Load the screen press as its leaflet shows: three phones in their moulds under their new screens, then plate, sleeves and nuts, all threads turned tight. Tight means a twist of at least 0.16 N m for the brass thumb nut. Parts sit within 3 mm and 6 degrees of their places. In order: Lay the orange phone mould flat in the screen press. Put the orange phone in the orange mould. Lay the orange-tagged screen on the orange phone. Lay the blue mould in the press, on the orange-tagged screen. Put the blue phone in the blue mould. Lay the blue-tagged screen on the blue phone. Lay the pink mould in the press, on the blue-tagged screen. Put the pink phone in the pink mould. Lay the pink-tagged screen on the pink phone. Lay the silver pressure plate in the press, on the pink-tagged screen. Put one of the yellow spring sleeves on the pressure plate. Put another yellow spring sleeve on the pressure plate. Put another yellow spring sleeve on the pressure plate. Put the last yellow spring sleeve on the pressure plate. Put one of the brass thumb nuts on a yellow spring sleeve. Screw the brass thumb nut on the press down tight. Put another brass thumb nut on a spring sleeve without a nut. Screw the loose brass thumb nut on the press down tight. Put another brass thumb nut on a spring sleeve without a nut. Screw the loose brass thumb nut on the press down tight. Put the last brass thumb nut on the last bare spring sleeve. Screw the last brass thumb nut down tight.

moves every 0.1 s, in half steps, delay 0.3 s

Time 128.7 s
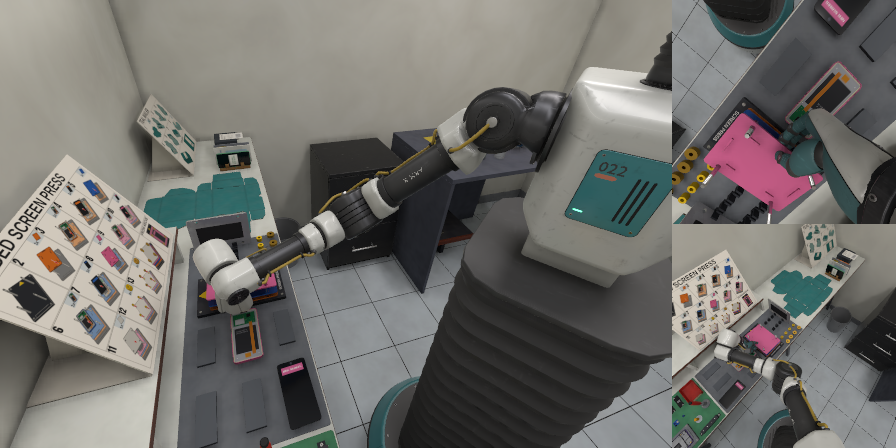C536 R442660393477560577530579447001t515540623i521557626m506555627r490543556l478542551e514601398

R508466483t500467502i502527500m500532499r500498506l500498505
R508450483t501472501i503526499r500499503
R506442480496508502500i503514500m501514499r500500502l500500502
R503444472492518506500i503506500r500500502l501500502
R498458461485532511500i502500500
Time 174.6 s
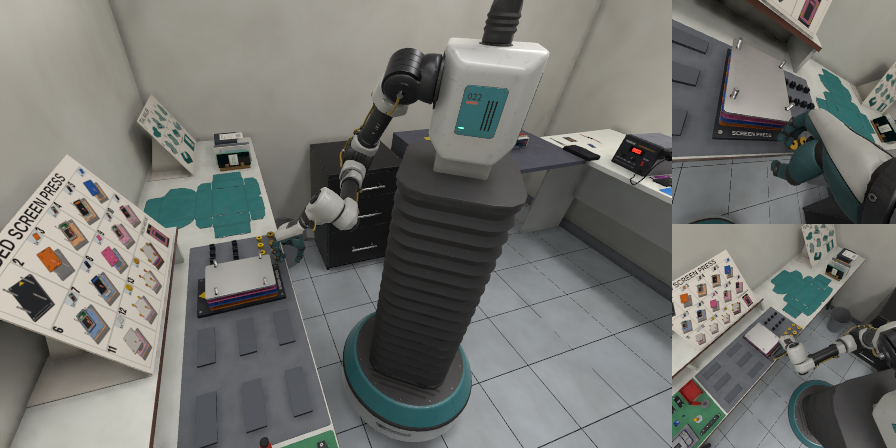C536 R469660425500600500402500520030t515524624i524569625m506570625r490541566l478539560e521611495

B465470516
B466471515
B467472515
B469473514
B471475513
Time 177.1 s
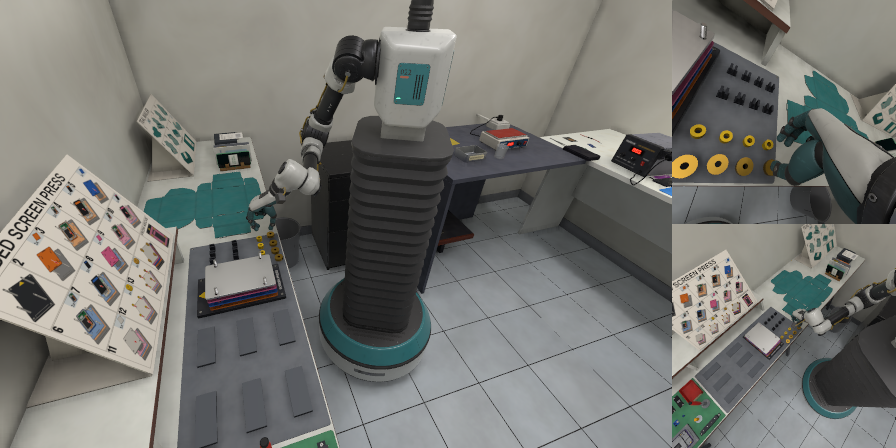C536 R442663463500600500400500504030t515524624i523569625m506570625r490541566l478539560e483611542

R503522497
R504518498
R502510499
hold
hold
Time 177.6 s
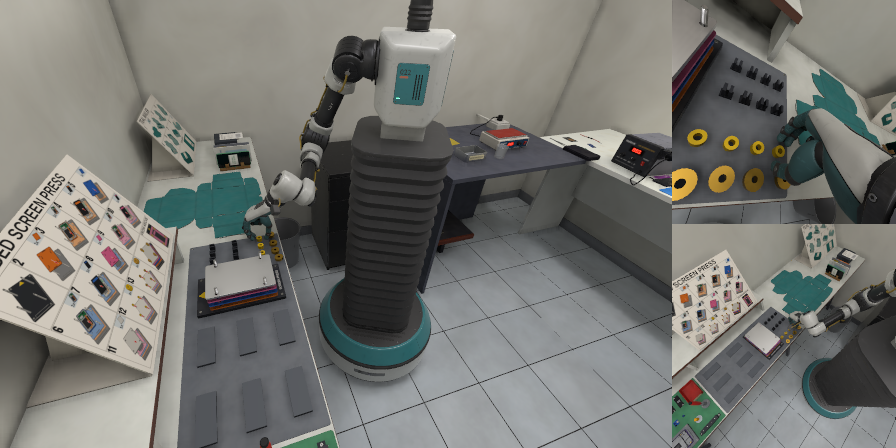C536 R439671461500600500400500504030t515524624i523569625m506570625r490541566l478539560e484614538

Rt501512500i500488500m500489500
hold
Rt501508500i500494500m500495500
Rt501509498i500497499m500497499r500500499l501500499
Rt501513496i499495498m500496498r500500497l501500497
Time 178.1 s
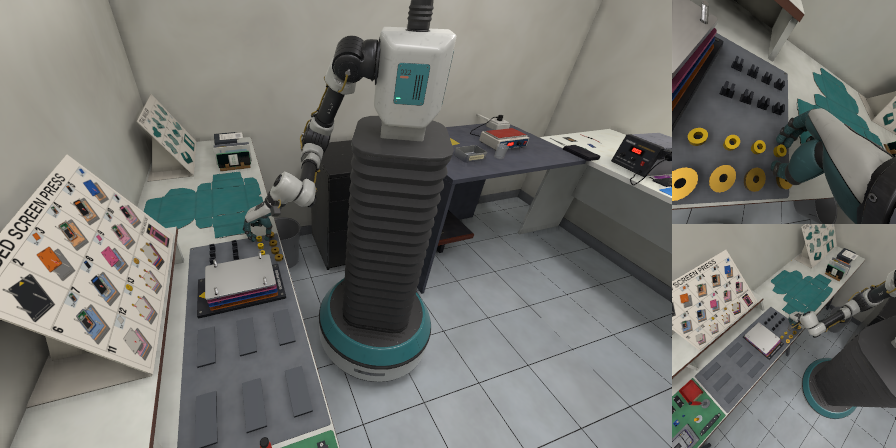C536 R439671461500600500400500504022t514527625i524564626m506564625r490541566l478539560e484614538

Rt501516495i499493498m500493498
R502496499i499493498m499494498r500500497l501500497
R502490499i499493498m499494498r500500497l501500497
R502474499
R504450498t502512496i498492497m500494497r500500497l500500498
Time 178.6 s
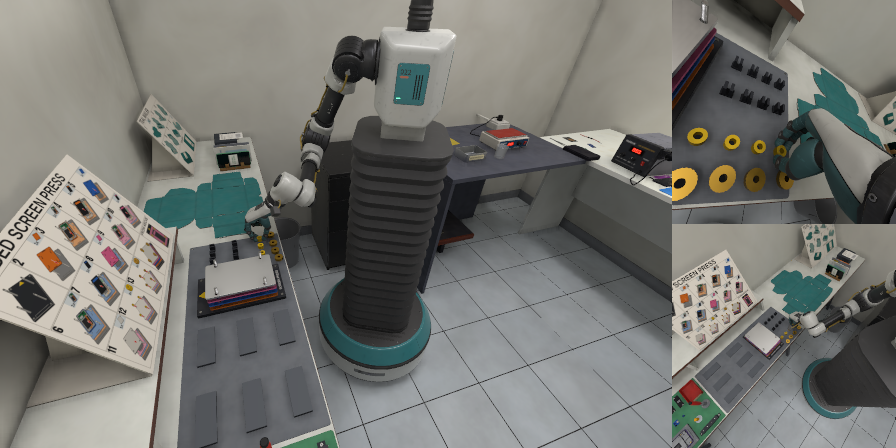C536 R439671461500600500400500504010t515534624i524559625m507560625r490541563l479539557e484614538

R503420492500498500500r500500497l500500498
R501392482
R496396453500494500500m500495498r500501498l500501498
R488426413502488499500
R483460378502484499500
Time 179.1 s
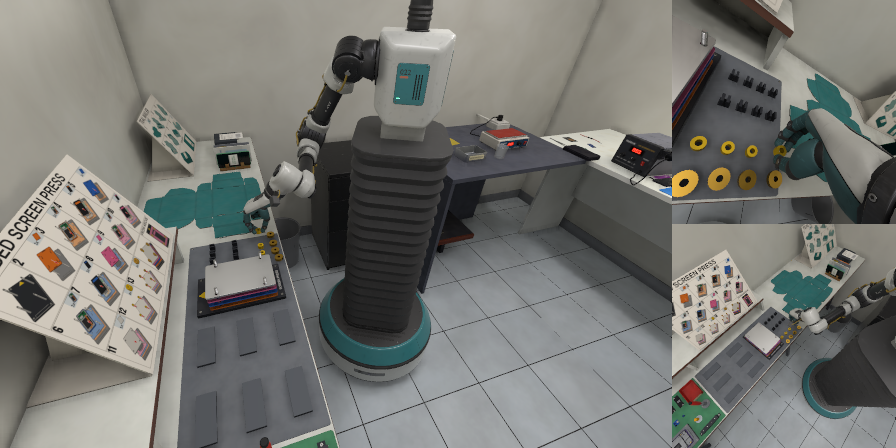C536 R439660461500600500400500503009t515535624i524559625m506559624r490540559l479539554e480611539

R483482363500482500500r499501499l500501499
R482492361501480502500
R480496362501480502500
R481496363499482503500r500501499l500501499
R481496363498482501500
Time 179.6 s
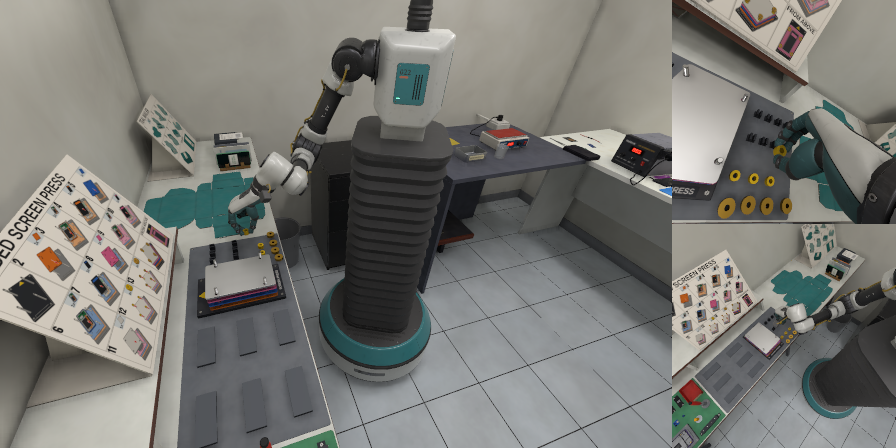C536 R435647436501600500400501492009t515535624i524559625m506559625r490542557l479540552e477616518

R480498366498480501500
R482498370498480501500
R485502390498484501500
R491506423498490501500
R495508460499494503500
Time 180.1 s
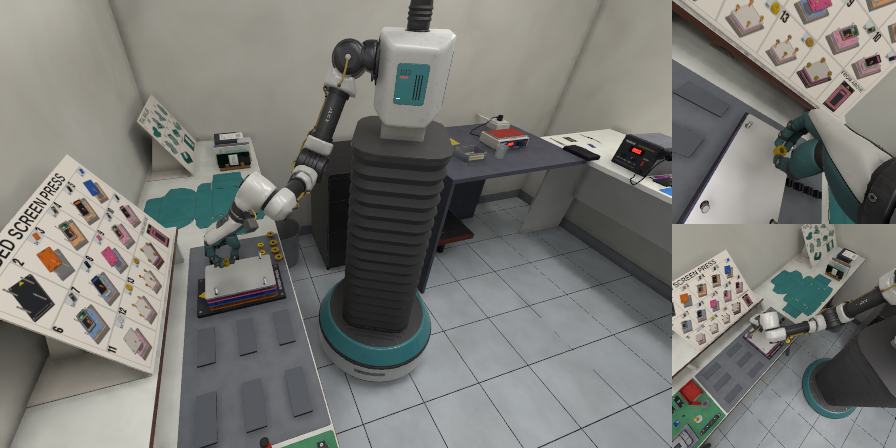C536 R430647402501600501403501476009t515535624i524559625m506559625r490543556l478542551e484615484

R500506485
hold
hold
hold
hold
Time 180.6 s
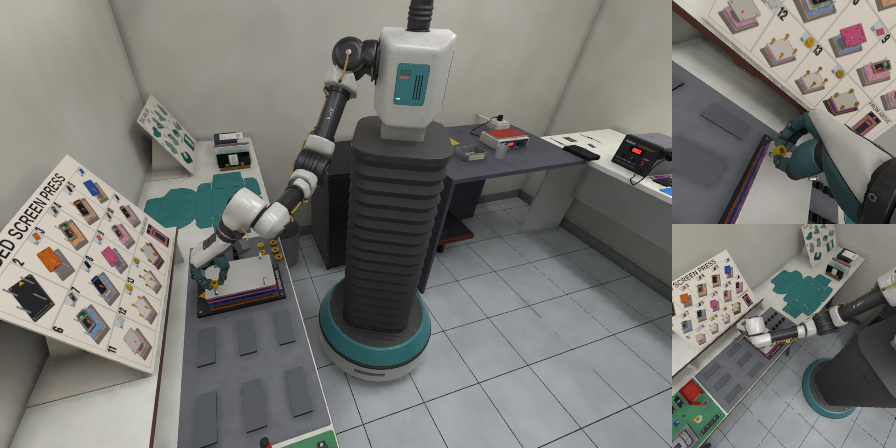C536 R428648388500600501405500469009t515535624i524559625m506559625r490543556l478542551e485608469

hold
R502498504
hold
hold
hold
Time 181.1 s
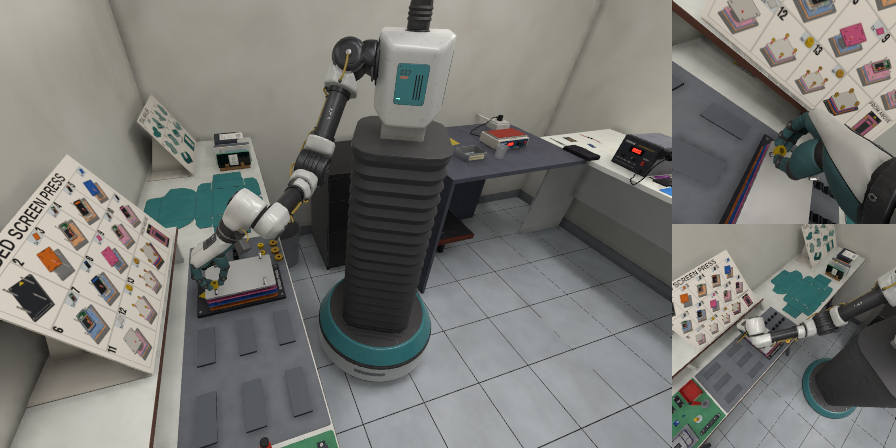C536 R428649388500600500405500469009t515535624i524559625m506559625r490543556l478542551e486608469

R499500503
R499504503
R499508503
R501508502
R503504503
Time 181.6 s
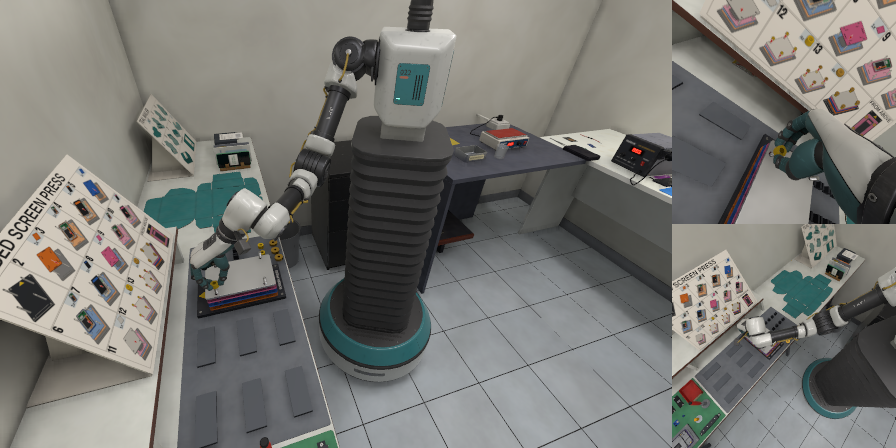C536 R427649388500600500405500469009t515535624i524559625m506559625r490543556l478542551e485608469

hold
hold
hold
R503506501
R503518501
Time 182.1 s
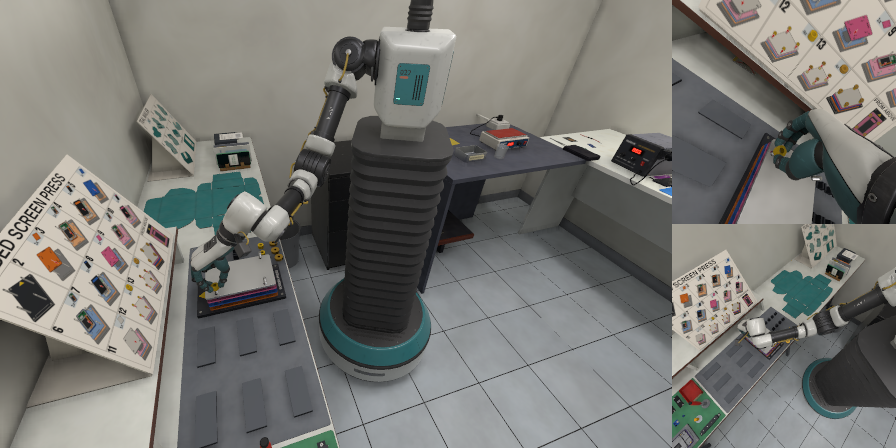C536 R427651388500600500405500469009t515535624i524559625m506559625r490543556l478542551e486609469

R503524501
R501520502
R501510502
hold
hold
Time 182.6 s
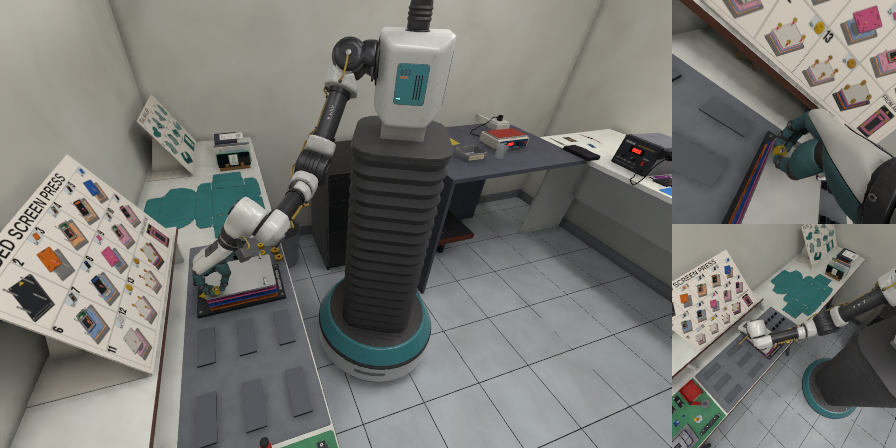C536 R427655388500600501405500469009t515534624i524559625m506559625r490543556l478542551e486609469

Rt501509497i499494498m500496498
Rt500503499i500498499m500499499
Rt500499500i500501500m500501500
Rt500497500i500503500m500503500
Rt500495500i500505500m500505500
Rt500490500i500510500m500509500r500500503l500499504
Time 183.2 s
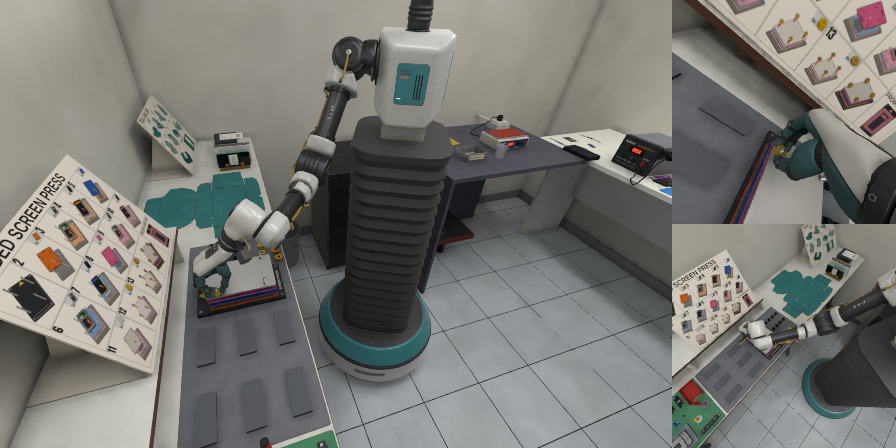C536 R427656388500600500405500469010t515534624i524559625m506559625r490543556l478542551e486609469

Rt500489500i500510500r500499504l500499503
Rt500490501i499509500r500498507l501498506
Rt501493501i499506500l500500503
R503496503i499502500r500501503l500501503
R503492503t500504500i500498500m500499500r500500503l501499503
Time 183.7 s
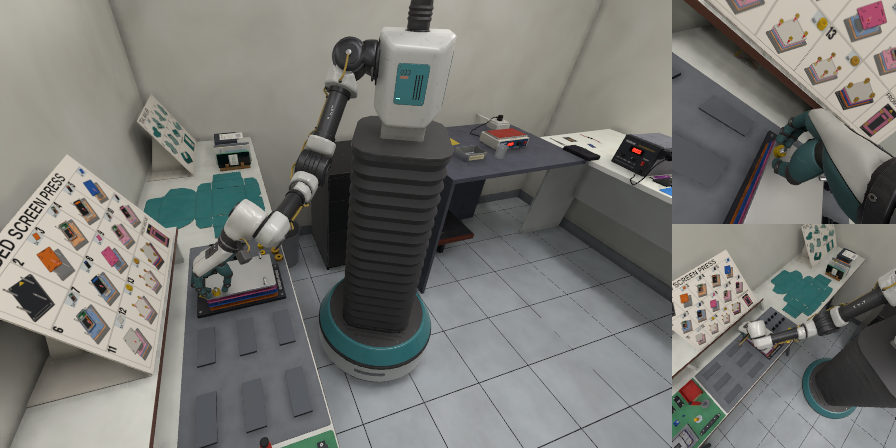C536 R427656388500600500405500469027t515526624i524568625m506568625r490542559l478541553e486609469

R503478501t500512498i500494499m500496499r500499500l501499501
R503462507t501517496i500492499m500494498r500500497l501500498
R510456540498494501500r500500497
R520464581500486500500t500493502i500501501m501503502r500500502l500500502
R528478617500478500500t499488503r500500502l500498503
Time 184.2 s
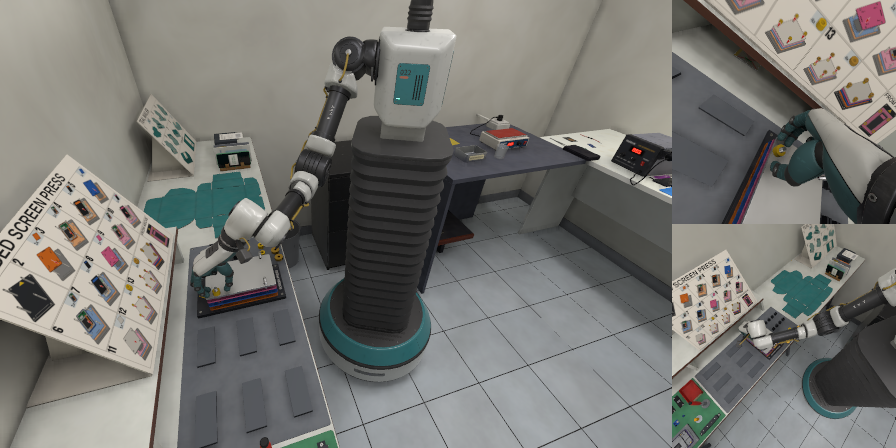C536 R427655389500600501405500469029t515526624i523571625m506568625r490541565l479539558e486609469

R529488634500476500500r500500502l500499503
R533496643500474500500r500500502
R533500643500474500500
R534508634502474499500
R532520626501474497500
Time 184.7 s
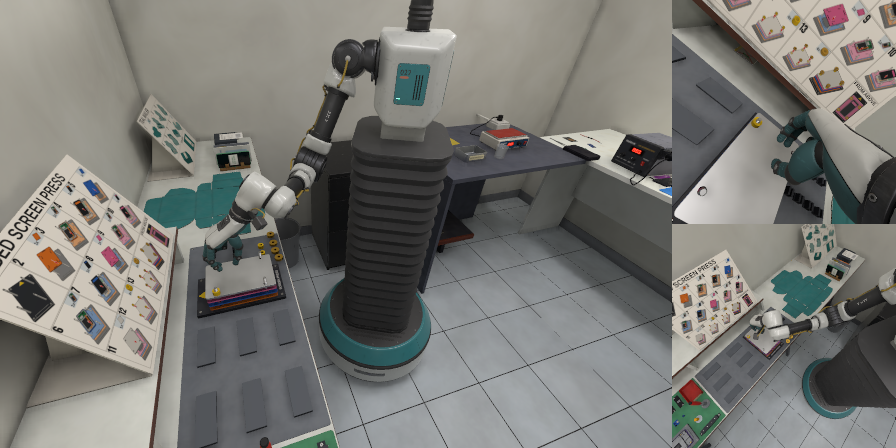C536 R432648409499600500409499458028t515526624i523569625m507569626r490541564l479539559e481616494

R531546609501476497500
R526572594501478497500
R519574570502482499500
R513556547500488500500
R508532523500494500500
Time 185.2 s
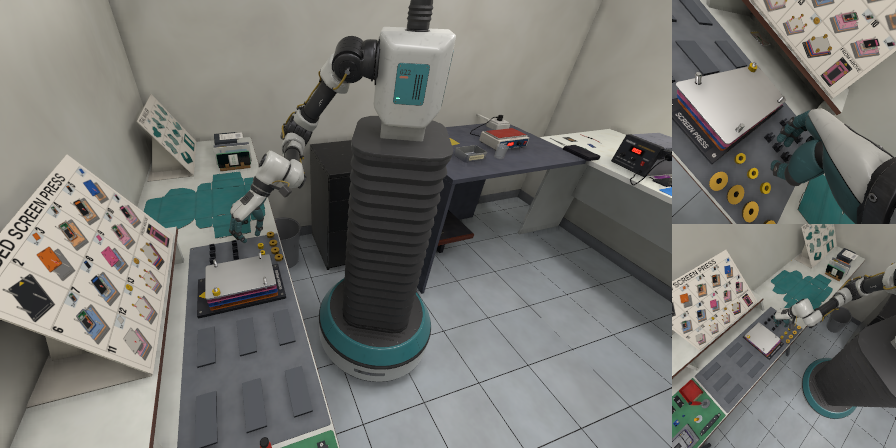C536 R439653441499600500421499439029t515525624i523569625m507569626r490541566l479539559e467605537

R503512507
hold
hold
hold
hold
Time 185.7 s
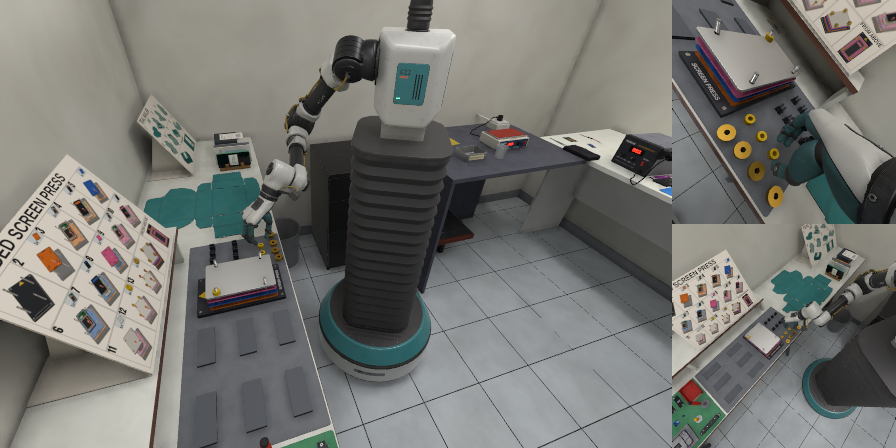C536 R442665452500600500427500432029t515525624i523569625m507569626r490541566l479539559e469601548

hold
R502498495
hold
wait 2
R501510497
R501520497
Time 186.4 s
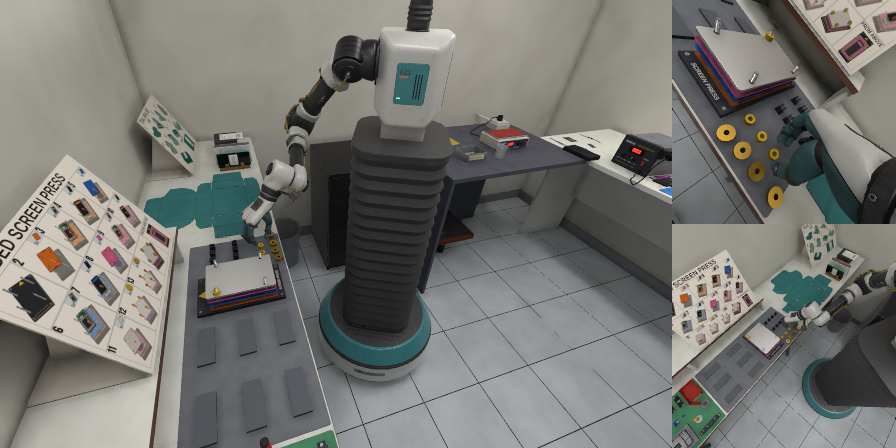C536 R442665452500600500427500432029t515525624i523569625m507569626r490541566l479539559e469601547

R502524499500498500500
R502520499
R502516499
R501514497
R501508497
hold
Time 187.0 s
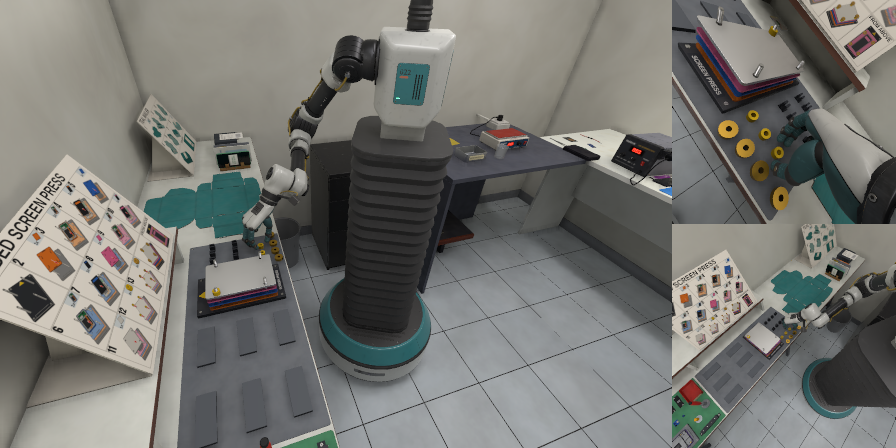C536 R442670452500600500427500431029t515525624i523569625m507569626r490541566l479539559e473604547

Rm500501500
hold
Rm499501500
Rt500511500i500488500m500489500
hold
Rt500505500i500496500m500497500
Rt501508498i500497498m500497498r500500499l500500499
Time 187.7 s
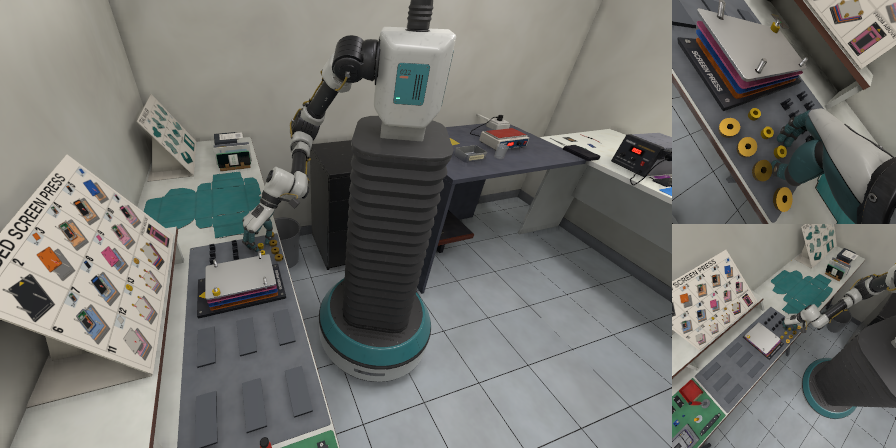C536 R442671452500600500427500431030t515524624i523569625m506569625r490541566l479539559e474605546

Rt501513496i499496498m499495497r500500497l501500497
Rt501516495i499493498m499492497
R501496497r500500497
R502490499t501513496m500494498r500500497l501500497
R502474499i499494498
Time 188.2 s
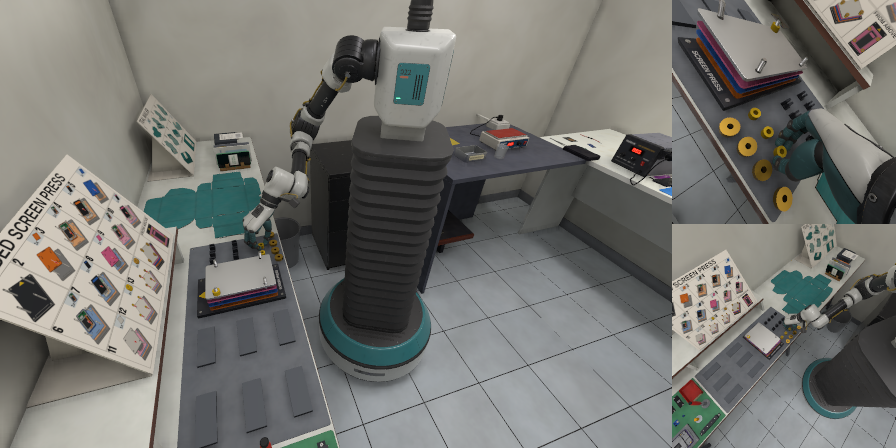C536 R442672452500600500427500431012t515533624i523559625m506561625r490541565l479539558e474605546

R503452497t501511497r500500497
R501430493r500500497l500500498
R497416488
R492408482
R477422451t501512496r500501498l500501499
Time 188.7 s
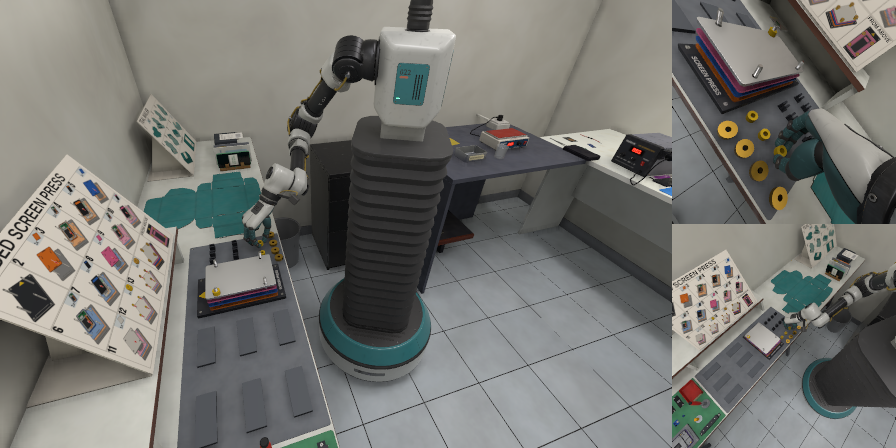C536 R442667452500600500427500431010t515534624i523559625m506560625r490540560l479539554e470602547

R458446418
R442470393
R438484385r499501499l500501499
R440494385
R442496388
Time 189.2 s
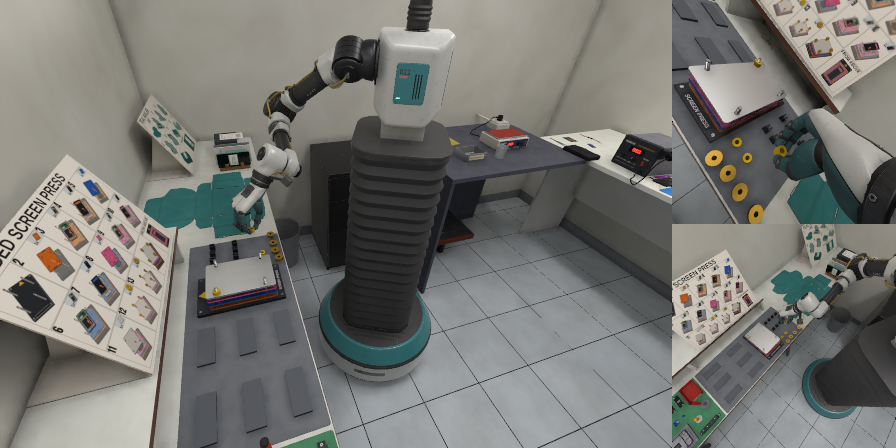C536 R437649443500600500427500431010t515534624i523559625m506560625r491541557l479540552e453590541

R452502410r500501499l500501499
R467508438
R484510470
R495504489
hold
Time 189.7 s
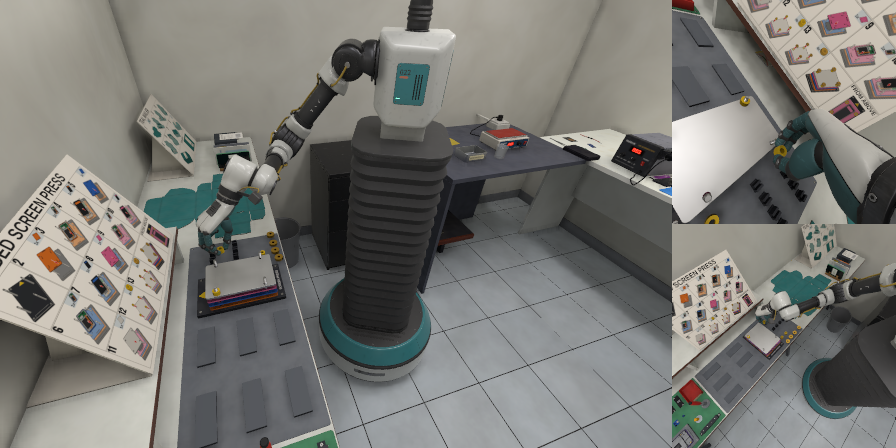C536 R422647417501600500427501431010t515534624i523559625m506560625r490542556l478541551e462607511

hold
hold
hold
hold
R503496503
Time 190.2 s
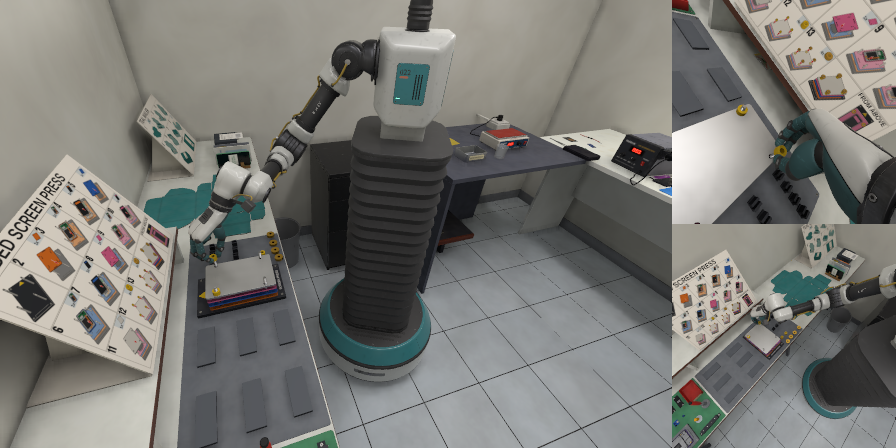C536 R419649413500600500427500431010t515534624i523559625m506560625r490542556l478542551e464609505

hold
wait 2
R501502502
R502506504
R502510504
R503508501
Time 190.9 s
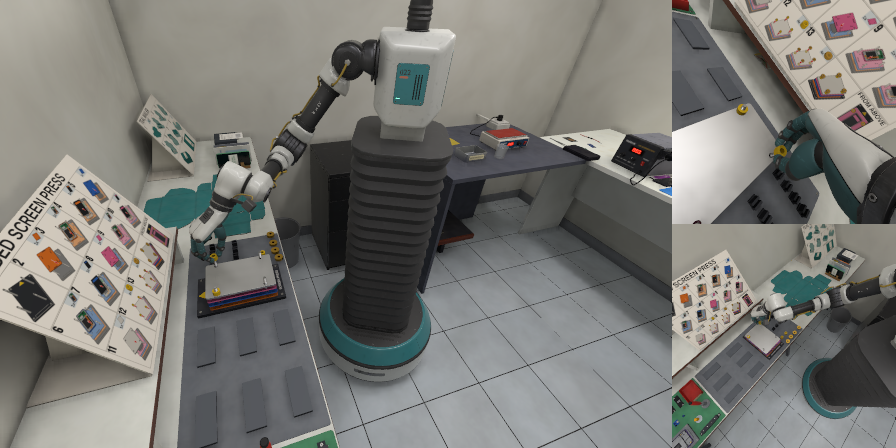C536 R419649413500600500427500431010t515534624i523559625m506560625r490542556l478542551e464609506

R502504499
hold
R503498501
hold
hold
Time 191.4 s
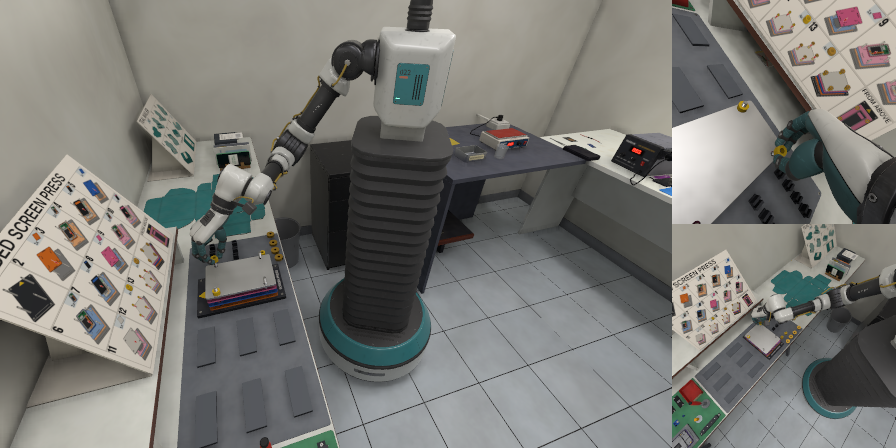C536 R419651413500600500427500431010t515535624i523559625m506560625r490542556l478542551e465609506

R503508501
R503518501
R503522501
R502520499t500511497i499493498r500501500
R503512501
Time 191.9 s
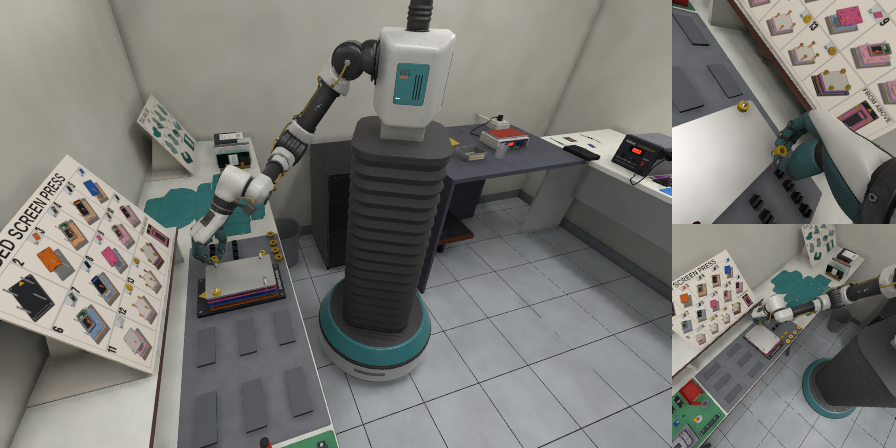C536 R419652413500600500427500431010t515535624i523559625m506560625r490542556l478542551e465609506

R503504501
hold
hold
Rt501506499i499497499m500497499
R503498501t500501500i500501500m500499500
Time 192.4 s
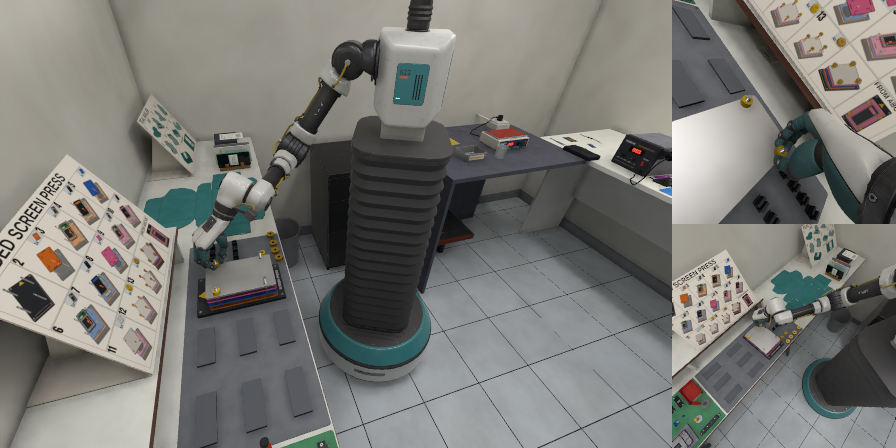C536 R419656413500600500427500431010t514535624i524559625m506560625r490543556l478542551e467610506

Rt500498500i500502500m500502500
Rt500496500i500504500m500504500
Rt500491500i500509500m500509500r500499502l500499501
Rt501489500i500510500m500509500r500500504l501498505
Rt501489500i500506500m500505500r500499504l500499504
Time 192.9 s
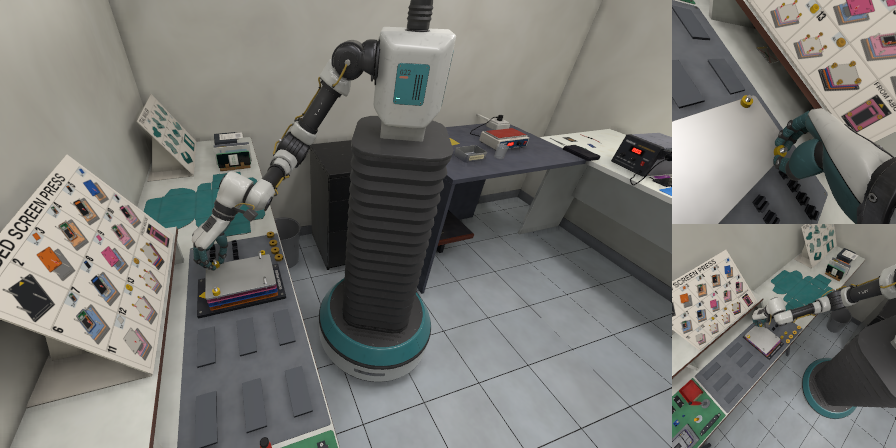C536 R419656413500600500427500431013t514533624i524560625m506562625r490543556l478542551e467610505

Rt501492500i500503500r500498506l501498504
Rr500498505l500499504
Rt500499500r500499505l501499505
Rt500508499i500498500m500497499r500500502l500500503
Rt501515498i499495499m500495498r500500498l500501499
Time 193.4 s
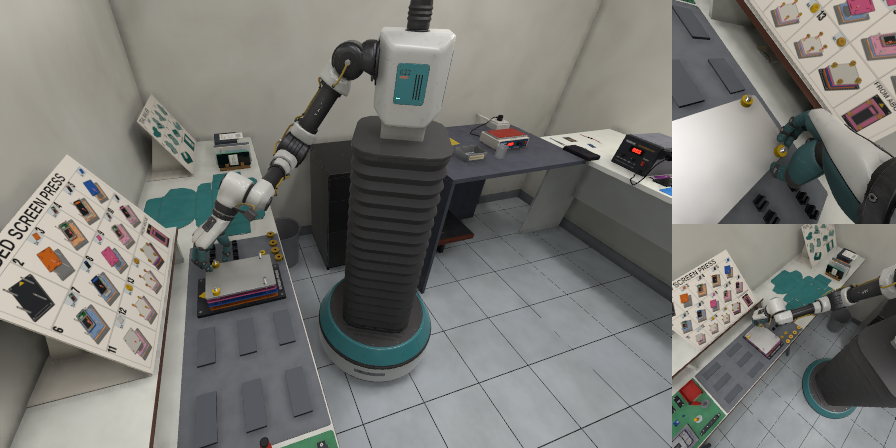C536 R419656413500600500427500431034t515521624i524569625m506570625r490541562l479539555e467610506

Rt501517497i499493499m500494498l501500497
Rt501509498i499496499m500497499r500500497l501501497
R502496499t499492502i501504501m500504502r500500502l500500502
Rt499488503i501507502r500500502
R502484499i501507502l500499502
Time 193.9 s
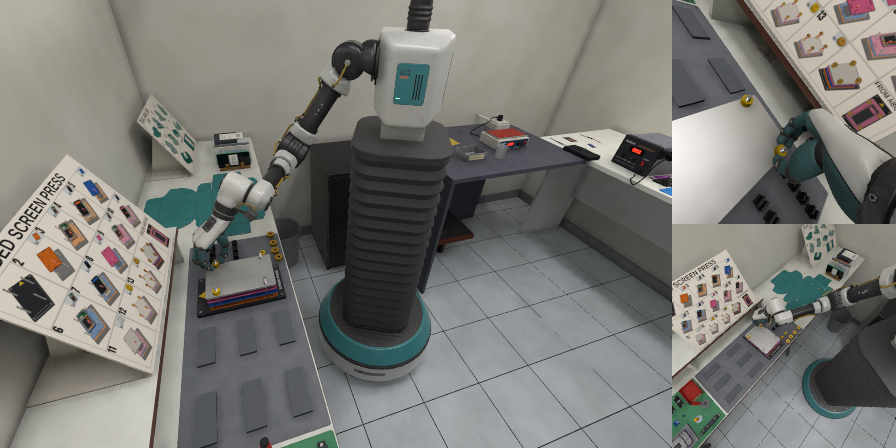C536 R419656413500600500427500431015t516535622i523564624m506565623r490541563l479539557e467610506

R503468501i501505501r500500502l500500501
R517458518500498500500i500501500
R545460550500496500500t500500499i500498500
R571482582500494500500t500501500
R586506599500492500500i500498499
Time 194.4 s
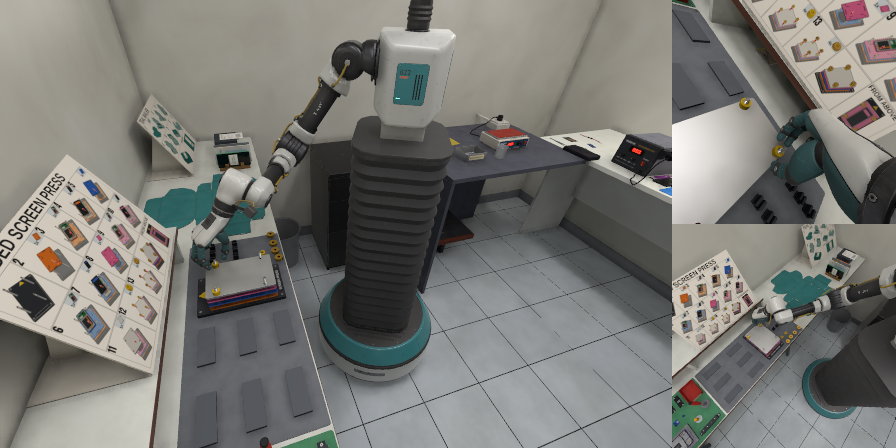C536 R420653414500600500427500431032t515524625i524572626m506569625r490540565l478539559e466610506

R587538598500492500500
R578566587500492500500
R562576568
R543562546502496499500
R527538525
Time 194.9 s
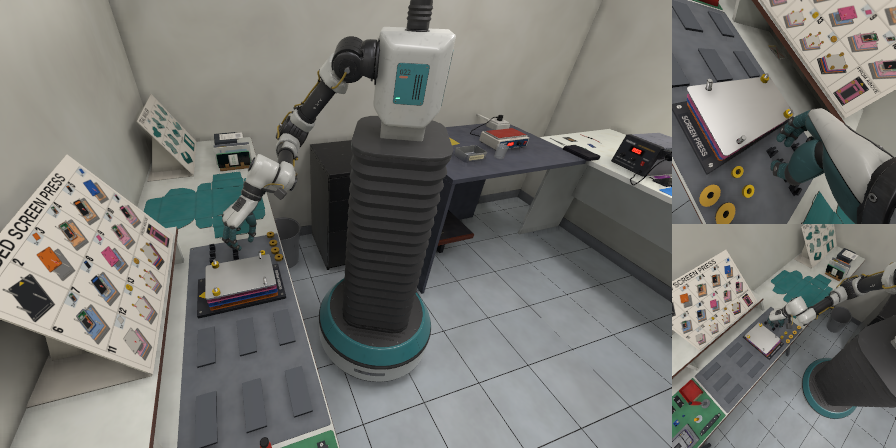C536 R437654434499600500431499427030t515525625i524569625m506569625r490541566l478539559e464605530

R511518510
hold
hold
hold
hold
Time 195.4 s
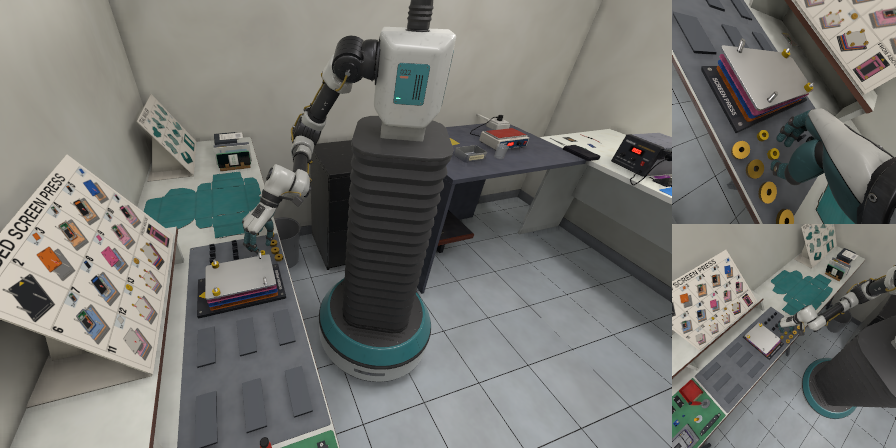C536 R445665443500600500433500426030t515525625i524569625m506569625r490541566l478539559e475609540

hold
R503496497
R502496495
hold
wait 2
R501510502
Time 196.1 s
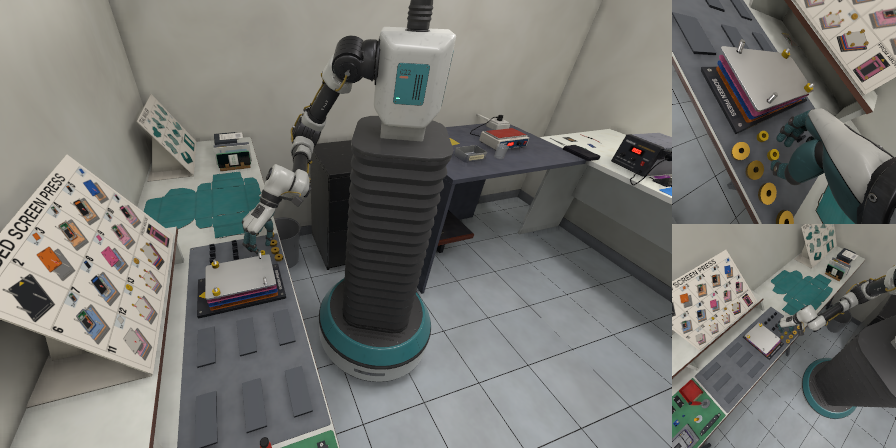C536 R445665442500600500433500426030t515525625i524569625m506569625r490541566l478539559e475609540

R501522502499498498500
R501524502
R502520499
R502516499
R502516499
hold
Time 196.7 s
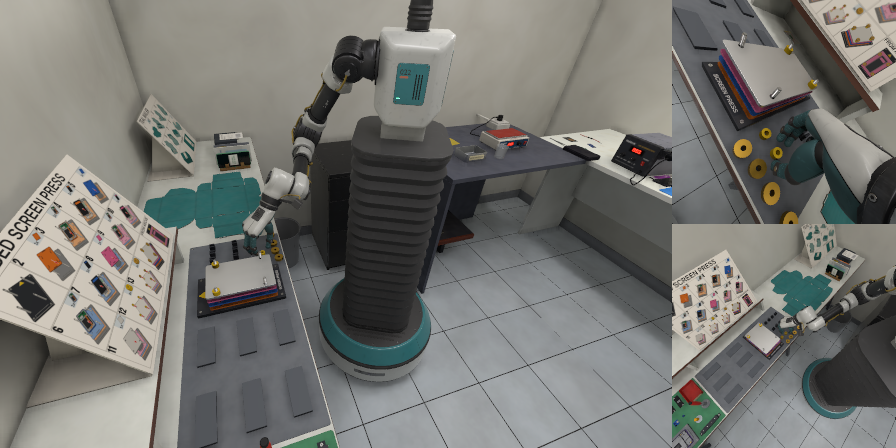C536 R445669443501600500433500425030t515525625i524569625m506569625r490541566l478539559e476610540

hold
hold
Rt500506500i500495501m500494500
Rt500512500i500489500m500488500
Rt500509500i500491500m500491500
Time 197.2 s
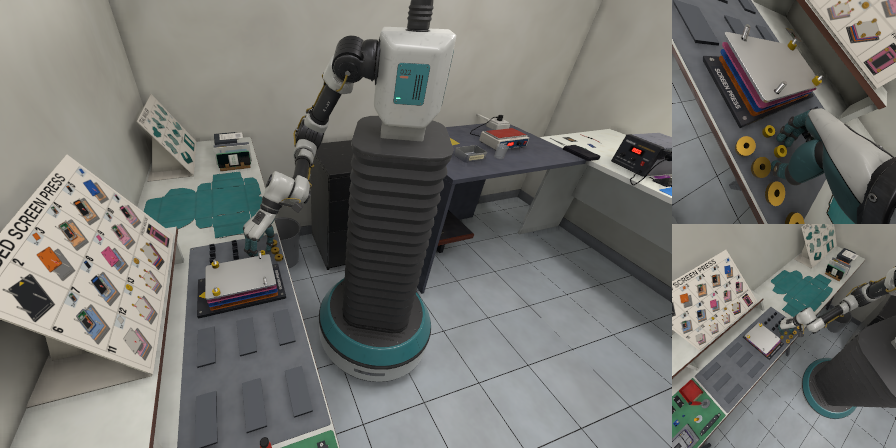C536 R445671443501600500434500425030t515525625i524569625m506569625r490541566l478539559e478611539

Rt501509498i499497499m500497499r500500499
Rt502515496i499496499m500495498r500500497l501500497
Rt502517495i499494498m500493497
Ri499493498m500492497r500500497
R501496497t501514496r500500497l501500498
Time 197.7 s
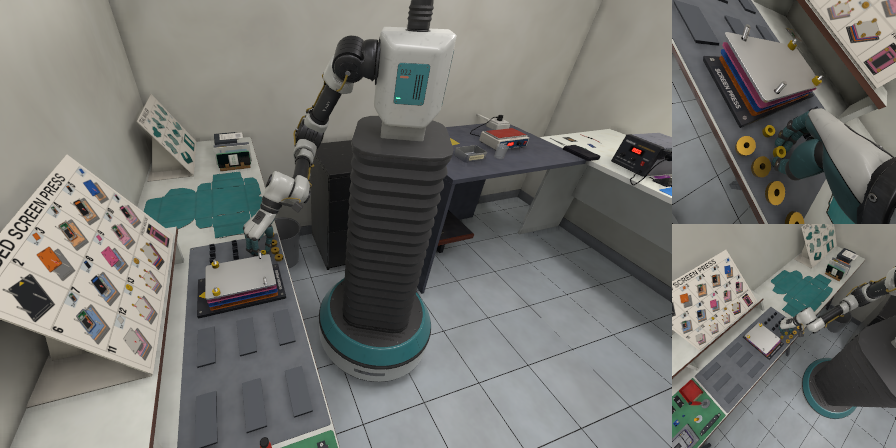C536 R445671443501600500434500425014t515532625i524560625m506561625r490541565l478539559e478611539

R501486497l501500498
R501460497r500500497l500500498
R503432497l500500498
R504398494r499500497l500500498
R507384481
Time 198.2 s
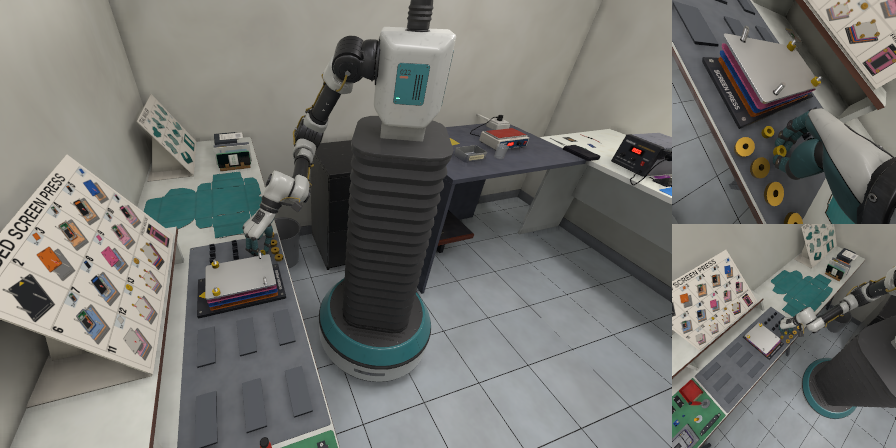C536 R445670443501600500433500425011t515534624i524559625m506560625r491540561l479539555e478610539

R516410449r500501498l500501498
R523452412
R534482383
R539490370501500502500r499501499l500501499
R541494364
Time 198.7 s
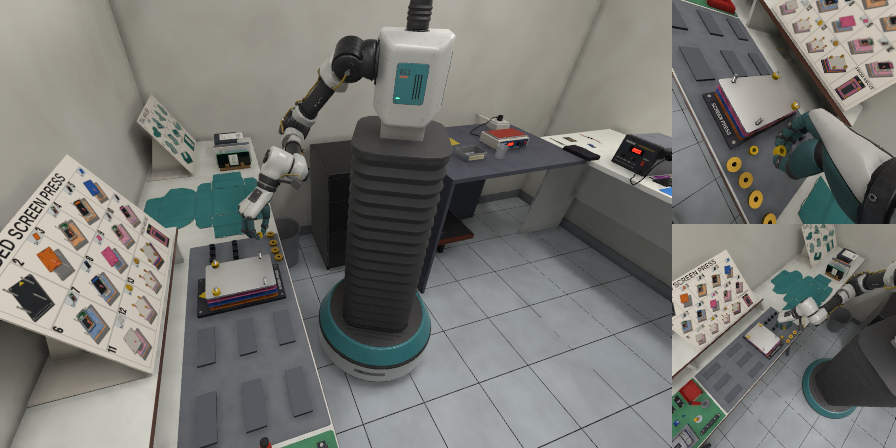C536 R446649437500600499433500425011t515534624i524559625m506560625r490541558l479540552e465603538

R538496368
R531500391r500502499l500501500
R522506424
R513508461
hold
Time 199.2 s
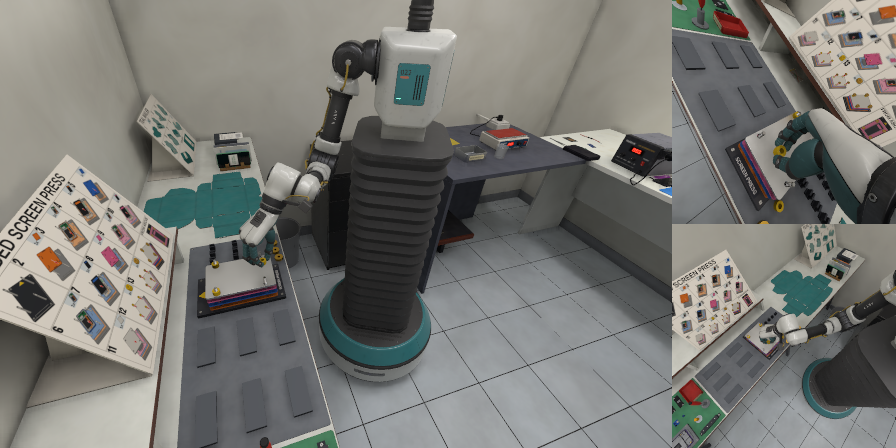C536 R455647405500600500433500425011t515534624i524559625m506560625r490542556l478541551e492621500

hold
hold
hold
hold
hold
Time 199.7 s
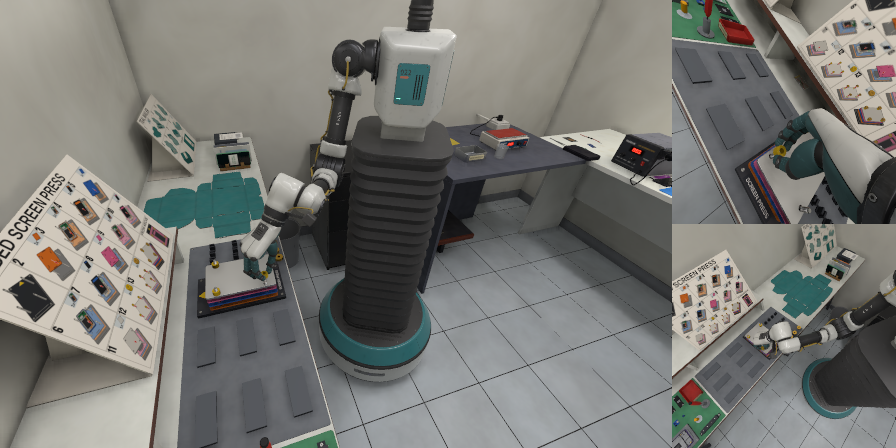C536 R457649397500600500433500425011t515534624i524559625m506560625r490543556l478542551e498620489

hold
R502496504
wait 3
R501502502
R501506502
R501510502
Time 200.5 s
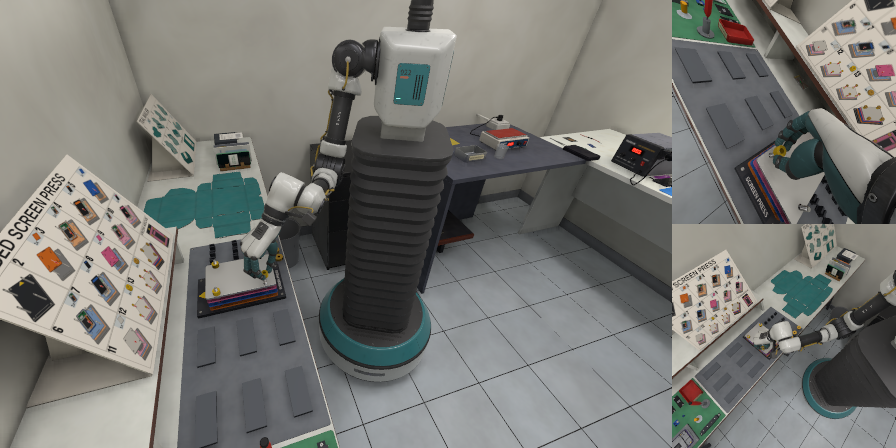C536 R457649398500600500433500425011t515534624i524559625m506560625r490543556l478542551e498620490

R501508502
R501506502t500513496i499494498
hold
hold
hold
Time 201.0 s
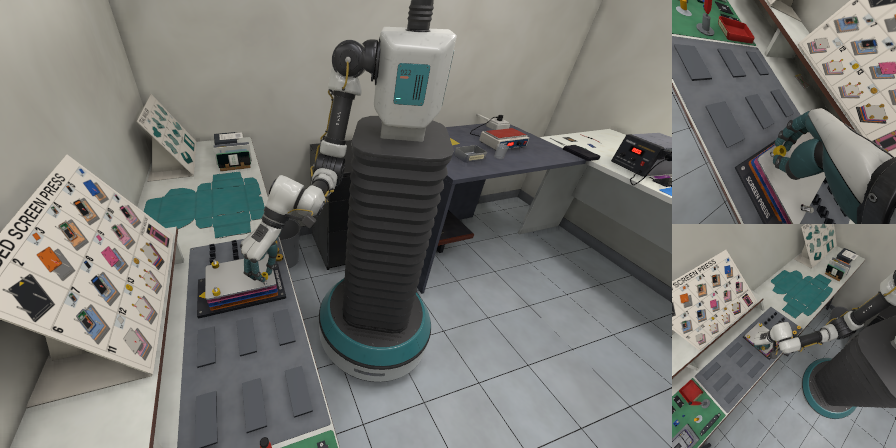C536 R457651398500600500433500425011t515534624i524559625m506560625r490543556l478542551e498621490

R503506501
R503516501
R504522500
R504520500
R503514501
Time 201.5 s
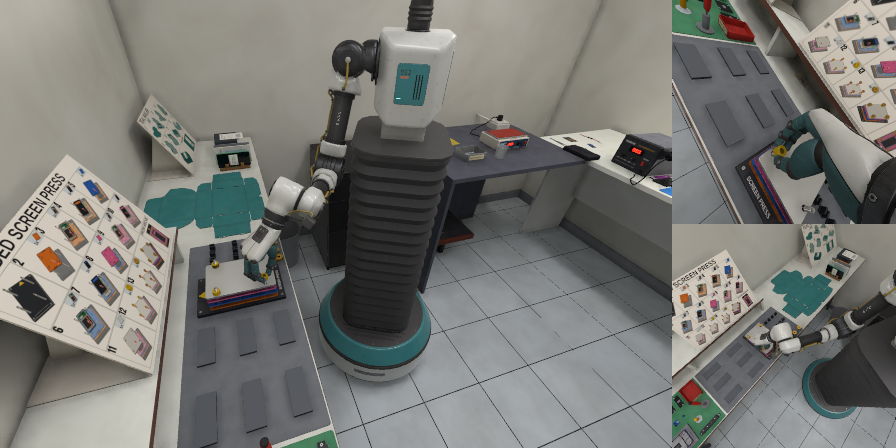C536 R457652398500600500433500425010t514534624i524559625m507560625r490543556l478542551e498621491

hold
hold
hold
Rt502510497i499496498m499494497
R503498501t501503499i500498499m500498499
Rt500499500i500501500m500501500
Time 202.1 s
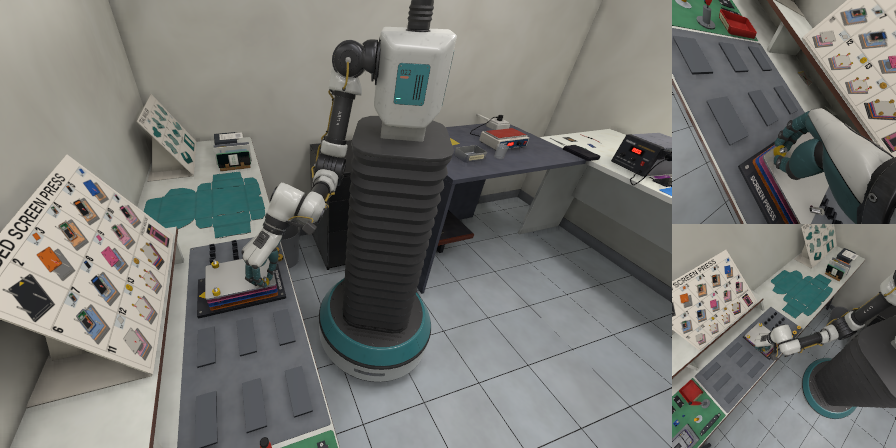C536 R457656398500600500433500425010t514534624i524559625m506560625r490543556l478542551e499621491

Rt500496500i500503500m501504500
Rt500495500i500505500m500505500
Rt501489500i500510500m500510500r500498503l501498503
Rt501489500m500507500r500499503l500499503
Rt501490500i499504501m500504500r500498506l501498505
